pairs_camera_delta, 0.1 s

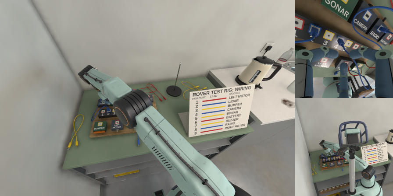R -211 30 754, 33 58 74, 93 -32 -16, 27, tips 0 -22 133, 19 11 133, -19 11 132. Base. Camera 1554, 0 -68 -73

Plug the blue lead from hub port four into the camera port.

position x=-18 y=-1 z=-23 grip=-4 thumb thumb_x=+0 thumb_y=+3 thumb_z=-2 index index_x=-3 index_y=-2 index_z=-2 middle middle_x=+3 middle_y=-2 middle_z=-2 | base forward=+0 left=+0 turn_left=+0.0
